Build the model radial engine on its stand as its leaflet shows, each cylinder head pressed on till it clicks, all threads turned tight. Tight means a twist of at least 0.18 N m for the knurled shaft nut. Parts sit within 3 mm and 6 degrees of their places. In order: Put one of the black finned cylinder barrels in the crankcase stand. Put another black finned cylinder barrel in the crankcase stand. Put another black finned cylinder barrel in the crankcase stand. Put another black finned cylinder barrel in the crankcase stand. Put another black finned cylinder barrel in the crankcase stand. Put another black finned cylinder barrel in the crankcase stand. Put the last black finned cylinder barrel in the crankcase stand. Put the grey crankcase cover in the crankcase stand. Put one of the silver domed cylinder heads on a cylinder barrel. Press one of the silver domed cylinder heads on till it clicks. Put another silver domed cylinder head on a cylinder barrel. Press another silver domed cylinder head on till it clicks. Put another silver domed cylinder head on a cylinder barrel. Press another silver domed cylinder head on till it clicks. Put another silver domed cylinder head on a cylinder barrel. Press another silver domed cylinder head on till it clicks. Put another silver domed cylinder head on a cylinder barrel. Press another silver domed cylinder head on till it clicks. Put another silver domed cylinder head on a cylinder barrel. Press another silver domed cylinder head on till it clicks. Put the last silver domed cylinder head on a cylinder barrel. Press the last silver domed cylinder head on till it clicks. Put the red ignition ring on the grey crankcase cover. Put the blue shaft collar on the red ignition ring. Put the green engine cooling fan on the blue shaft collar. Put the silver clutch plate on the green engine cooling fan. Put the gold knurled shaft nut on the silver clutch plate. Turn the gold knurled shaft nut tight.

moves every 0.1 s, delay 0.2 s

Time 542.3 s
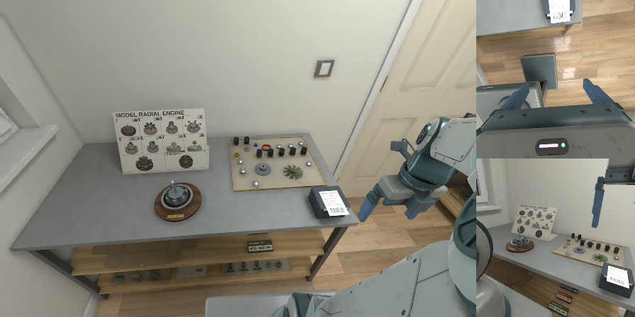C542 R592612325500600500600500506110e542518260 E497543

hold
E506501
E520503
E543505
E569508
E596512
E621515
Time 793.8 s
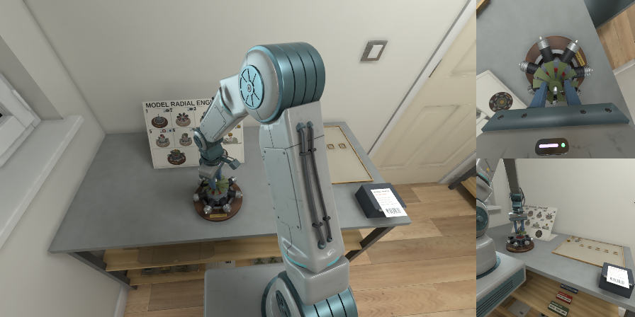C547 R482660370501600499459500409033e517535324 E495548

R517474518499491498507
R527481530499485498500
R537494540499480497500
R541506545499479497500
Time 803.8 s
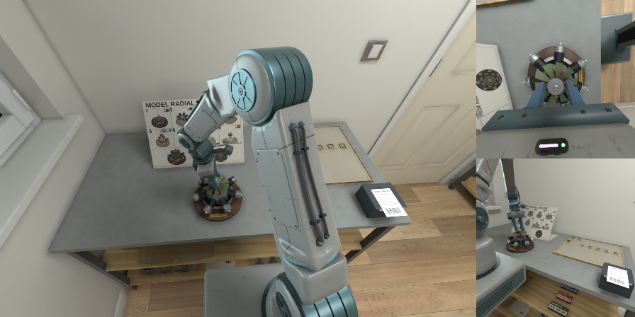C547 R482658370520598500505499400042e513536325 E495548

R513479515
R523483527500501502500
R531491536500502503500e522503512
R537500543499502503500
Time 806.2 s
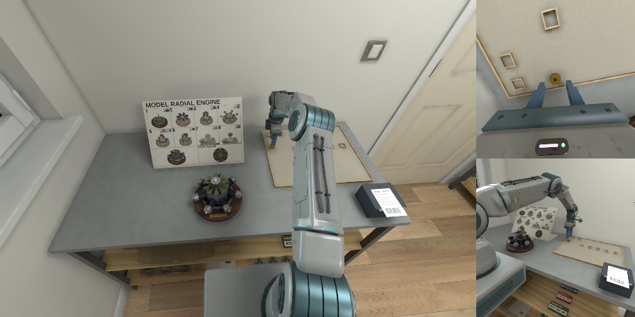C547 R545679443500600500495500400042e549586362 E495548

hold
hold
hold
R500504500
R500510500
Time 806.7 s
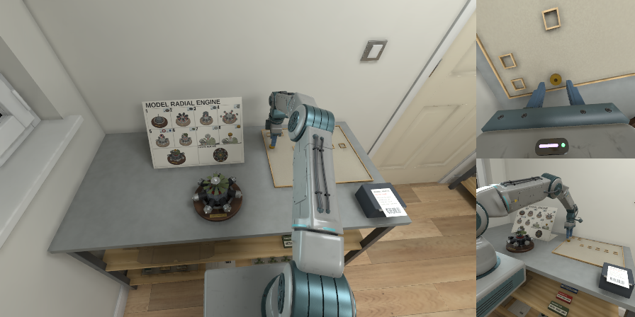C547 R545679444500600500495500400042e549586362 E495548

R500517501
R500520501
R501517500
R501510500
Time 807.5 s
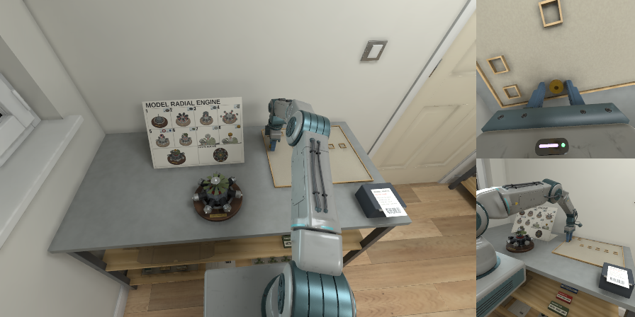C547 R546688444500600500495500400042e548591364 E495548

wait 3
R500500500500500500490
hold
hold
R500497500
R499494499
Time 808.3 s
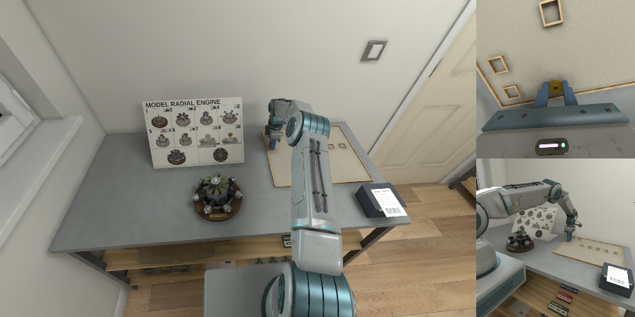C547 R546688444500600500495500400026e548591364 E495548

R498485498e504488496
R496475495500501500500
R491464488500502500500
R484458481500503500500
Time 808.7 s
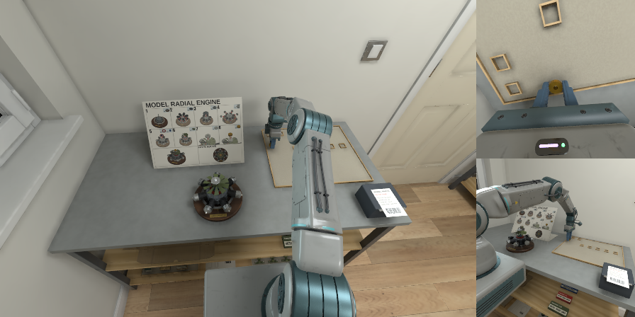C547 R545684443500600500495500400026e549589363 E495548

R478456474500504500500
R475459469500505500500
R470467464499506500500
R466475460499507500500
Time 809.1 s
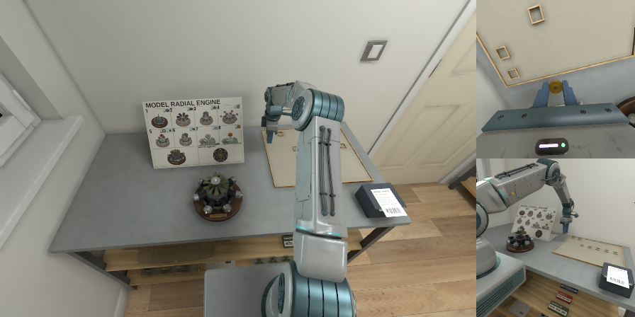C547 R537665434500600501489501401026e547566355 E495548

R463483456499508500500
R461487454500508500500e485465473
R461488454500508501500
R461488454500508501500
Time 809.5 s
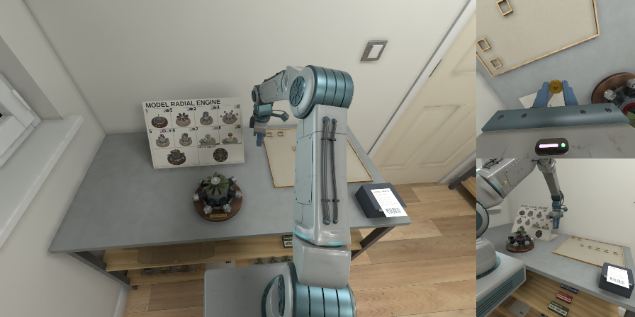C547 R522657416500600500478501402026e540550344 E495548

R461488454499508500500
R461489454499507500500
R461489455500508500500
R462489455500508500500
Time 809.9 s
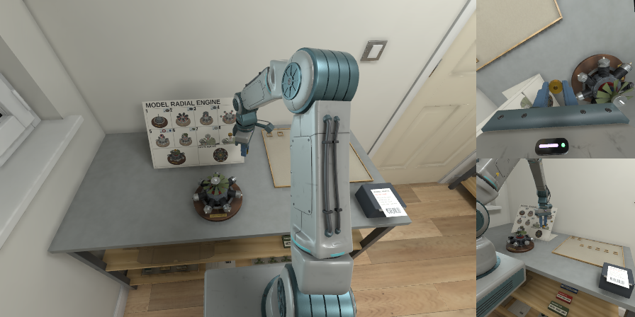C547 R508653400500600500469500405026e534541335 E495548

R462491456500507500500
R465494458499507500500
R470501464499506501500
R476506471500504501500
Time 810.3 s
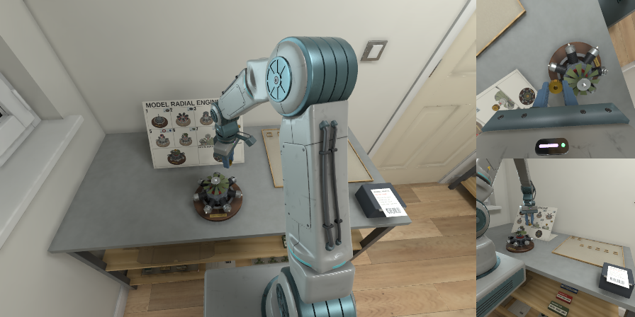C547 R490648380500600500457500410026e524531321 E495548

R484508481500503500500
R490506489
R495504495
hold
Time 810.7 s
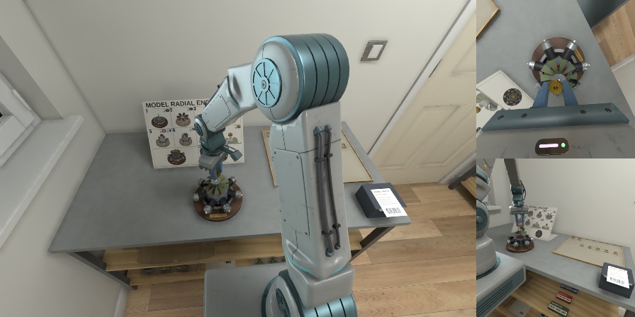C547 R483651371500600500453500412026e521530318 E495548

hold
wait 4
R500501500
R500503500499500501500
R500505500e503503506
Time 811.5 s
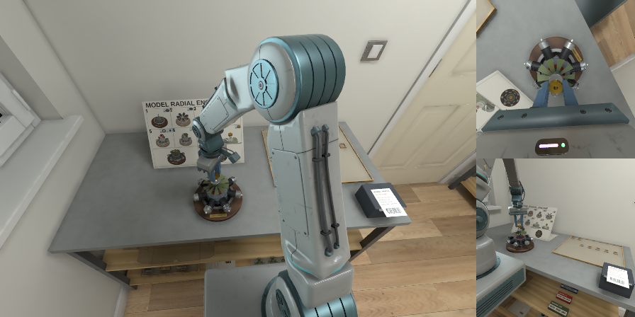C547 R482651370500600500453500412026e520531318 E495548

R500506500e502503506
R500506500e500503505
R500505500
R500503500
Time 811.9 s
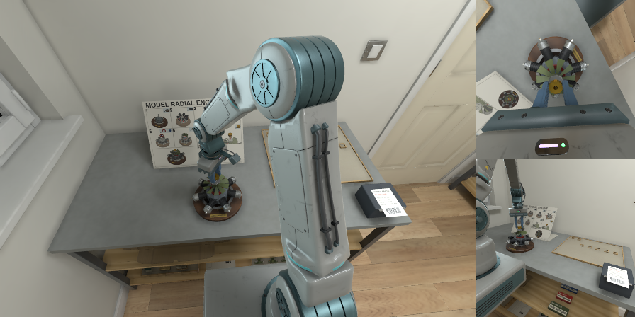C547 R482654370499600499453499412026e520532321 E495548

hold
hold
R500501500500500500510
hold
hold
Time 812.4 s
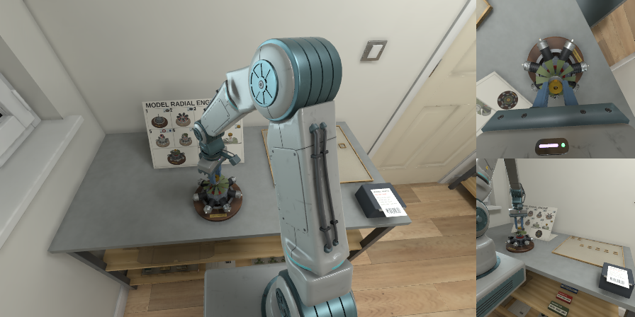C547 R482654370499600499453499412026e520532321 E495548

hold
R500500500500488500500
R500500500500467500500
R500500500500451500500
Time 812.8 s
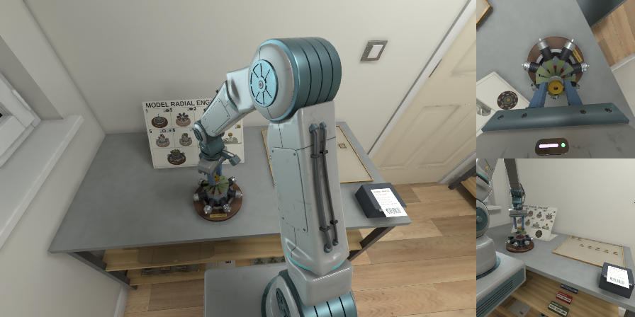C547 R482655370499600499453499412036e520532321 E495548

R500500500500445500500e516504509
R500500500500445500500
R501500501500445500500
R501500501500444500500e516505511
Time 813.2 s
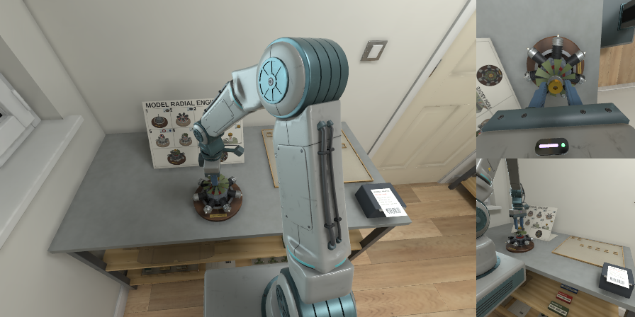C547 R482655370499600499511499401036e524533324 E495548

R500500500500444499500
R501500500499445499500
R500500500499445500500e518509512
R500500501499445500500
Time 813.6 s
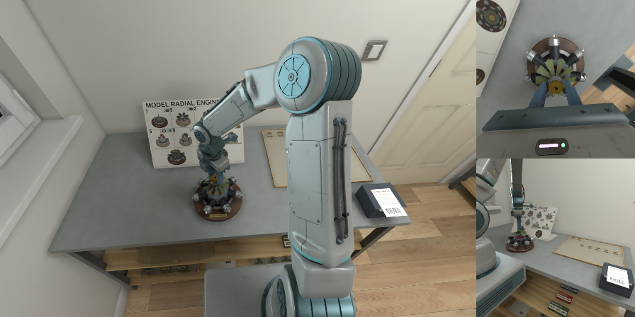C547 R482655370500600499578500438036e530535328 E495548

R501500501500445500500e519510513
R500500500500444500500
R500501500500444500500
R500501500499445499500e518514513
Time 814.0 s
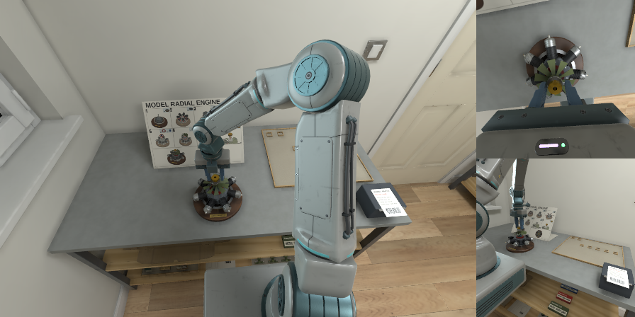C547 R482655370500600499599500512036e537539333 E495548

R500500500500445499500
R501500500500445500500
R500500500499445500500e518516513
R500500500499445499500
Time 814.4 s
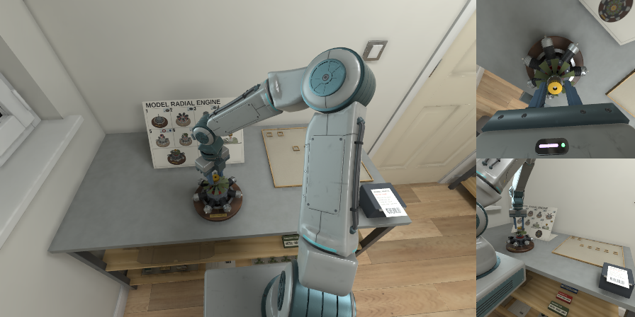C547 R482655370500600499561500579036e545544338 E495548

R500501501500444499500e517519514
R500500500500444500500
R500500500499445500500
R500500500499445499500e514520511
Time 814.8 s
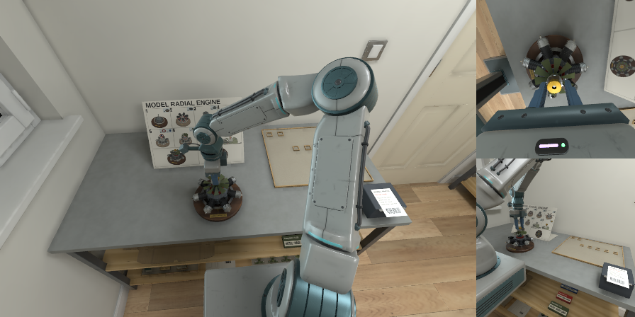C547 R482655370500600500487500599036e552550343 E495548

R499500500500445499500
R500500500500445500500
R500500500499444500500e512520510
R500500500499456500500
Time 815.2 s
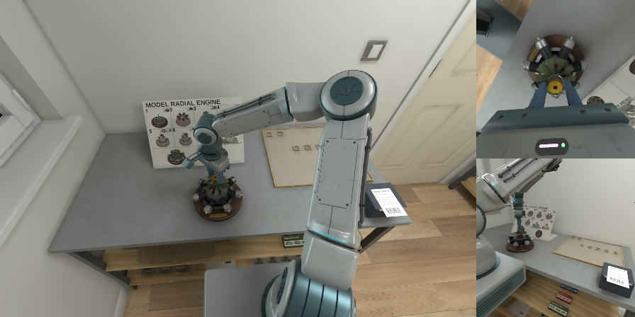C547 R482654370500600499420500560036e558558347 E495548

R500501501500477500500
hold
hold
R500500500500501500483
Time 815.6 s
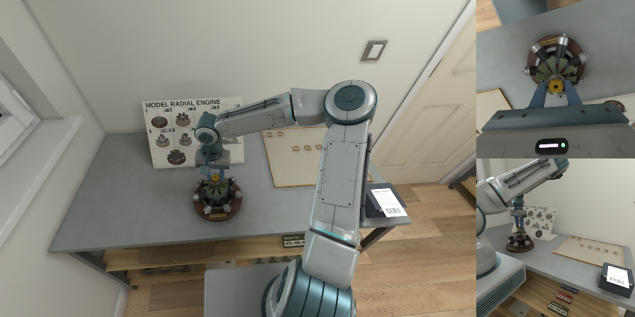C547 R482655370499600499400499505036e561564350 E495548

hold
hold
hold
hold
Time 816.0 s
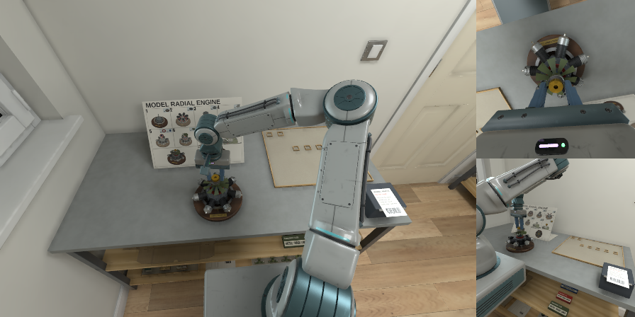C547 R482655370499600499400499505034e561564350 E495548

hold
R501500500500512500500
R501500500500533500500e495490496
R501500500500549500490
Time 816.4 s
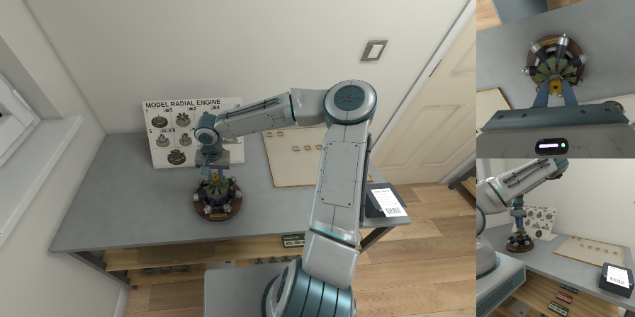C547 R482655370499600499401499511026e561564350 E495548

R500500500501555500500
R500500500501555500500e487481490
R500500500501555500500
R499500500501555501500
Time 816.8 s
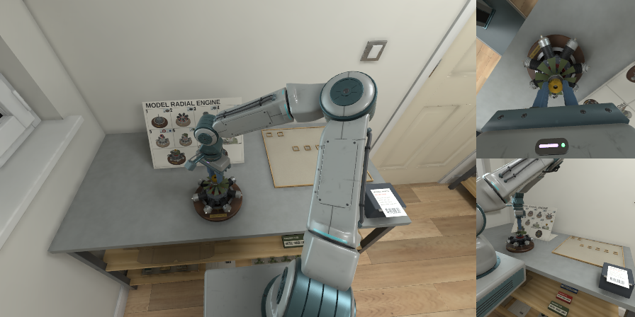C547 R482655370500600499426500568026e558558348 E495548

R499500500501556501500e485482488
R499500501501556501500
R499500501501556500500
R499500502501555500500e482483488
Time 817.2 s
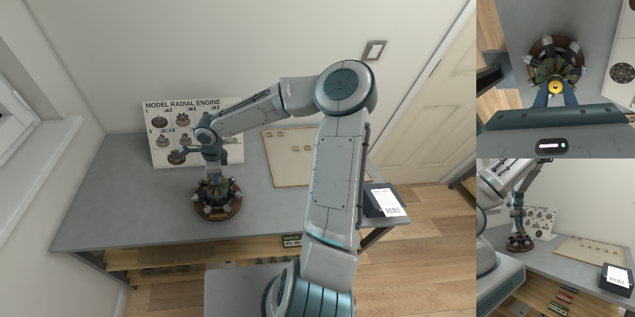C547 R482655370500600499496501600026e552551343 E495548

R499500502502555500500
R499500502502556500500e483486487
R499500502502556500500
R499499503501556500500
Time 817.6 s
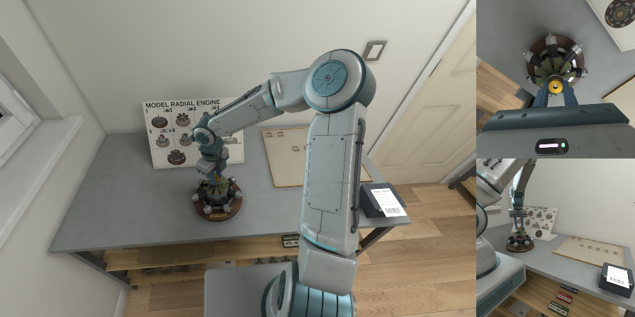C547 R482655370500600498575501566026e544543337 E495548

R500499503501556500500
R500499503502555500500
R500499503502555500500e483490489
R501499503501556500500
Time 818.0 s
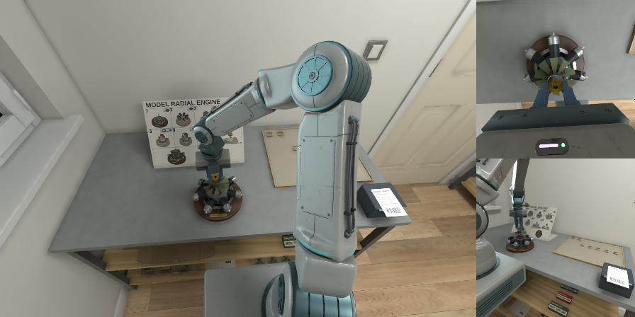C547 R482655370499600498600501502026e538539333 E495548

R501499503501556500500
R501499502501556499500
R502499502501556499500
R502499502501556499500e486495490
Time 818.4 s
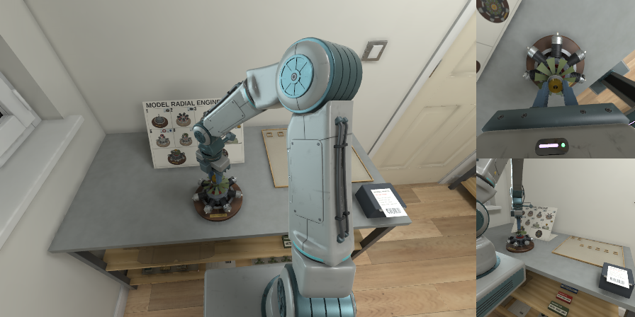C547 R481655370499600498572500431026e531536329 E495548

R502499501501555499500
R502499501501555500500
R502499500500556500500
R502499500500544499500
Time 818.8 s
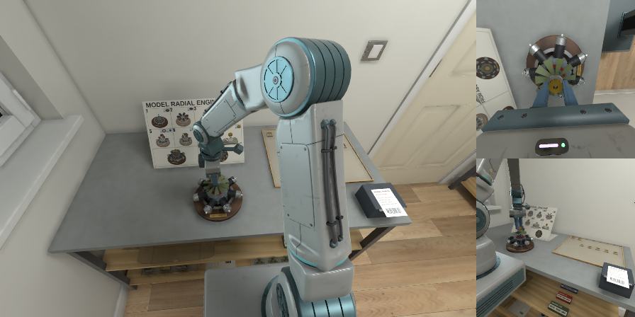C547 R481655370499600499502499400026e525534325 E495548

R503499499500523499500
hold
hold
R501500500500500500500
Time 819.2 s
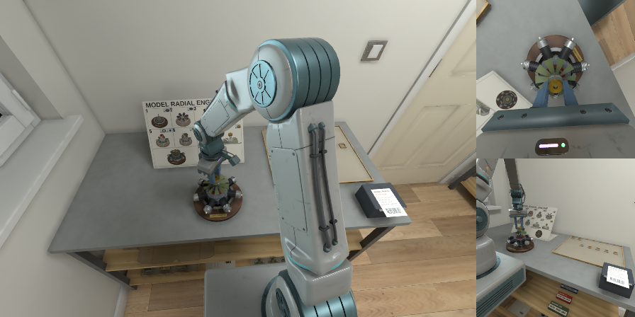C547 R481655370499600499453499412026e520532321 E495548

hold
hold
hold
R500500500500500500500
hold
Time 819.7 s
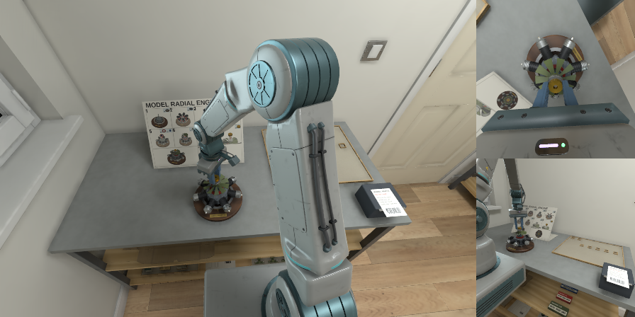C547 R481655371499600499452499412026e520532322 E495548

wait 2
R500500500500500500510
hold
R500500500500499500500
R501499499500485499500
